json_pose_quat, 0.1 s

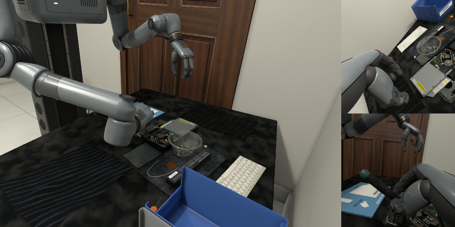R 399 27 597, -55 48 -68, 13 85 50, 7, tips 17 33 123, 24 57 125, 6 57 124, -13 50 120. L 417 268 730, -1 1 -100, -98 18 1, 40, tips 17 -18 124, 26 -75 125, 6 -75 125, -13 -40 67. Base. Camera 883 -469 960, -50 74 -44, 81 59 7
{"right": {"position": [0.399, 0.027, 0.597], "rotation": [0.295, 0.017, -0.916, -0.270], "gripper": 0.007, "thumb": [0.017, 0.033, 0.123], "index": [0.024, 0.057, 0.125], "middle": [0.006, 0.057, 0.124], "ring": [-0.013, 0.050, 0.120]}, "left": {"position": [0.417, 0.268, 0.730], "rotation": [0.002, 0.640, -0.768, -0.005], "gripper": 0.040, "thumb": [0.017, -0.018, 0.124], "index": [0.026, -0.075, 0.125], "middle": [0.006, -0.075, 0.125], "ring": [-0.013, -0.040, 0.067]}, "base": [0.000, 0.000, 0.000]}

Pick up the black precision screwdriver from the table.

{"right": {"position": [0.403, 0.037, 0.606], "rotation": [0.358, -0.097, -0.867, -0.331], "gripper": 0.000, "thumb": [0.023, 0.071, 0.103], "index": [0.022, 0.033, 0.113], "middle": [0.006, 0.045, 0.119], "ring": [-0.013, 0.046, 0.118]}, "left": {"position": [0.416, 0.236, 0.736], "rotation": [0.002, 0.627, -0.779, -0.006]}}
